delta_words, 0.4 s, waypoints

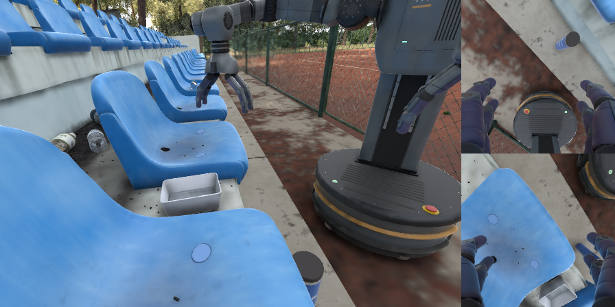R -36 199 767, -1 100 1, 87 1 -48, 151, tips 22 -99 167, 22 96 169, -22 96 169, -22 -96 169. L 409 157 351, -1 100 0, -79 0 61, 151, tips 22 88 176, 22 -88 176, -22 -88 176, -22 88 176. Camera 843, -2 46 89, 100 5 0

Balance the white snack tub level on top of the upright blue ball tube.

R right 1 down 23 near 21 ccw 6t500499501i500505498m500505498r500495498 L right 31 away 5 tipaway 0
